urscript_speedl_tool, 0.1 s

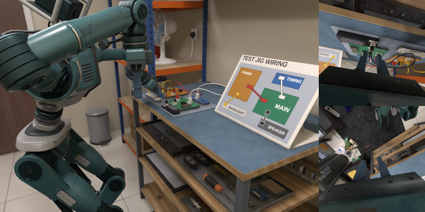R -67 181 637, 0 100 0, -10 0 99, 33. L -4 349 1148, 61 74 30, -43 -2 90, 26. Base. Camera 424, -1 33 94, 100 4 0

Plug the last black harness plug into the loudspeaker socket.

speedl(in_tool([0.000, 0.000, 0.000, 0.00, 0.00, 0.00]), a=5) # right
rq_move(179) # right
speedl(in_tool([-0.107, 0.001, -0.196, 0.00, 0.00, 0.00]), a=5) # left
rq_move(195) # left
set_base([0.000, 0.000, 0.00])
